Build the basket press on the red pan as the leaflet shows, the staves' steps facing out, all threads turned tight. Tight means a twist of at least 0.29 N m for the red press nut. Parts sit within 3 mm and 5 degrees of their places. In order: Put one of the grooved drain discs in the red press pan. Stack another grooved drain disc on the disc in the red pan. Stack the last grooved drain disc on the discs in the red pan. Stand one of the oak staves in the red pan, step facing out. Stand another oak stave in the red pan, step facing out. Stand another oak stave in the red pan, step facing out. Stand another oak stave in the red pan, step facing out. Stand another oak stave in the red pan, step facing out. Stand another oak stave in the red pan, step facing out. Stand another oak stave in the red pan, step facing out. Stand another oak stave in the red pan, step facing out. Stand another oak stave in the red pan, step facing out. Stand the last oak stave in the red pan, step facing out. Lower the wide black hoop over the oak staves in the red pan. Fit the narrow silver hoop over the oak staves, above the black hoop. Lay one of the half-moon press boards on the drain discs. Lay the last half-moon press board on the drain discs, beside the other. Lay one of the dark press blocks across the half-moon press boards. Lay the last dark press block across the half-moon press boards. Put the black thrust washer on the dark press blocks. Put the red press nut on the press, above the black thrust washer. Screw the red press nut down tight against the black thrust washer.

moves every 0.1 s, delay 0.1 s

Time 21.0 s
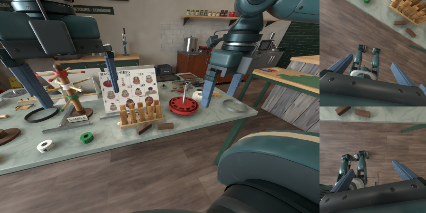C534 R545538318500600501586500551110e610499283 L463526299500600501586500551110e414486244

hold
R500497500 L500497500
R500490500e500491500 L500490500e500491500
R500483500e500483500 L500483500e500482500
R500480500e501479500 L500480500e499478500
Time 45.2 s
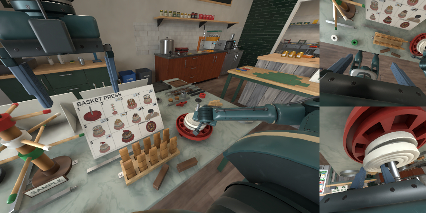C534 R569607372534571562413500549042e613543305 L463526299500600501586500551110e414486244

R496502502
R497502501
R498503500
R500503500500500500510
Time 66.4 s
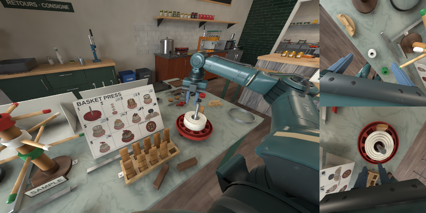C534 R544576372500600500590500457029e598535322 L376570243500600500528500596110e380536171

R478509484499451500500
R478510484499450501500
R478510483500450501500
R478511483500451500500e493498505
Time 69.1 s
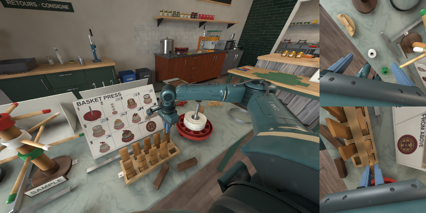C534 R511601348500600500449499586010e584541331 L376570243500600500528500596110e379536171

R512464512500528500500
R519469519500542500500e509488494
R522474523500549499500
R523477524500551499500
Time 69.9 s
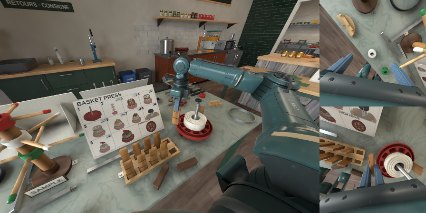C534 R524578361500600500549500587010e591535327 L376570243500600500528500596110e379536171

R522479523500552500500e500493499
R522479523500551500500e500494499
R523478523500552500500e499494500
R523478523501552499500e497493501
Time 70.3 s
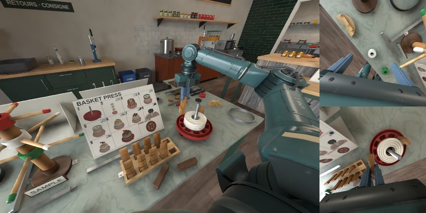C534 R535567372500600500598500519010e591531326 L376570243500600500528500596110e379536171

R523478523501552499500e495493502
R523478523501552500500e494490502
R523478524501552500500
R523478523501552500500
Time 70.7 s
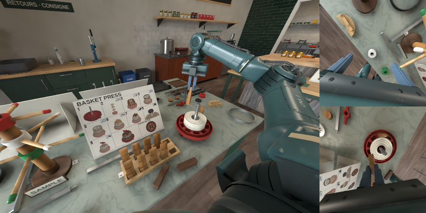C534 R545558382500600500583500445010e589528326 L376570243500600500528500596110e380536171

R521481522500550500500
R520488521501547500500
R517510517501538499500
R513535513501529499500
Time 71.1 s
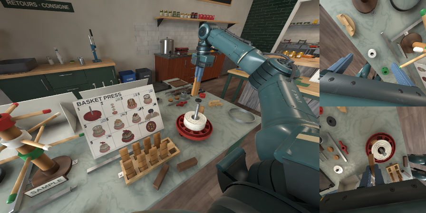C534 R554551391499600500525500403010e584524328 L376570243500600500528500596110e380536171

R509555509500519500500e512517496
R505564505500512501500
R503563501500506501500
R501558500500502500500
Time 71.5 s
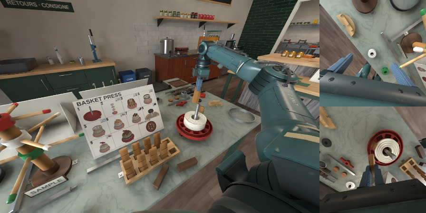C534 R558571395500600500493500400010e588531328 L376570243500600500528500596110e379536171

R500543500
R500528500
R500513500
R500504500
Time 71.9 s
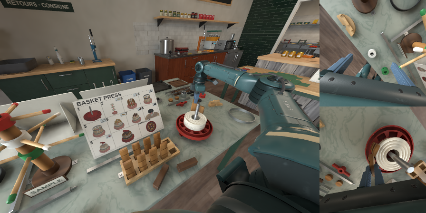C534 R559590396500600500491500400010e590538327 L376570243500600500528500596110e379536171

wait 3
R499501499
R498503498500501500500
R498505497
R499505498500500501500
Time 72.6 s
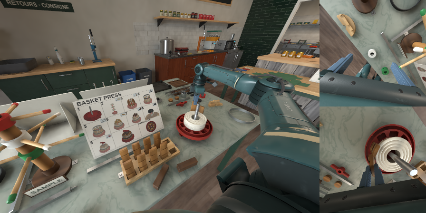C534 R558592395500600500491500400010e590538327 L376570243500600500528500596110e379536171

R499505499500500501500
R500505499
R500505499
R500506500
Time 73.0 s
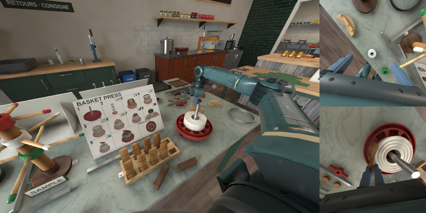C534 R558594395499600500490500400010e591539327 L376570243500600500528500596110e379536171

R500506500
R500506500
R500505500
R500505500
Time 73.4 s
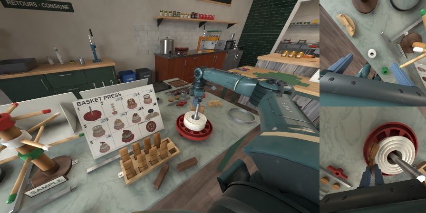C534 R558596395499600500490500400010e591540327 L376570243500600500528500596110e379536171

R500504500500500500515
hold
R500501499
hold
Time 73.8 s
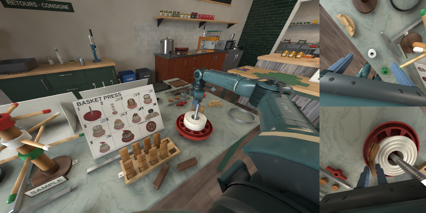C534 R558598395499600500490500400025e591540327 L376570243500600500528500596110e379536171

R500500500
hold
hold
R500490500
R500479500
